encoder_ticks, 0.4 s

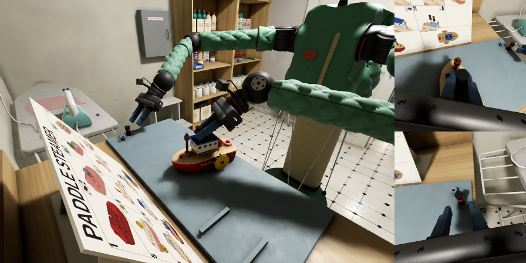R joints 87 48 -101 92 -135 35 55, 1004 -271 958, 77 21 -60, 26 -97 0, 36. L joints 70 37 -72 102 -137 57 41, 930 51 1020, 70 -35 -62, -46 -89 -1, 18. Torso joints 685. Camera 1235 442 1300, -53 -70 -48, -80 60 1
3041,2599,896,3091,511,2441,2676,36,2844,2469,1233,3205,487,2692,2515,18,685

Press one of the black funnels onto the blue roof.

3039,2598,896,3090,510,2440,2677,36,2843,2470,1227,3202,488,2681,2521,0,686
